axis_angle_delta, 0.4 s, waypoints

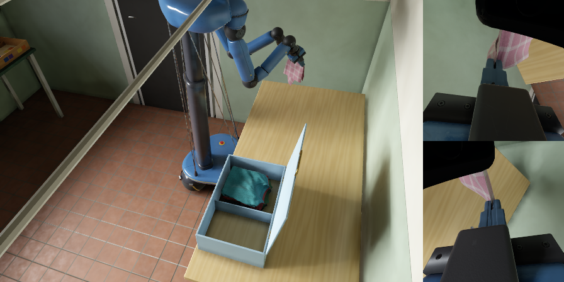R 561 -154 306, 53 6 -85, 84 11 53, 2. L 543 -27 305, 52 7 -85, -84 -10 -53, 2. Base. Camera -510 -1739 1469, 18 69 -70, 95 -32 -7

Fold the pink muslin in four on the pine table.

right position: -4.3 -0.9 -0.8; rotation: 0.00 -0.16 -0.99 4.1; gripper: 0.2
left position: -3.9 -0.9 -1.0; rotation: -0.02 -0.19 -0.98 4.4; gripper: 0.0
base: 0.0 0.0 0.0
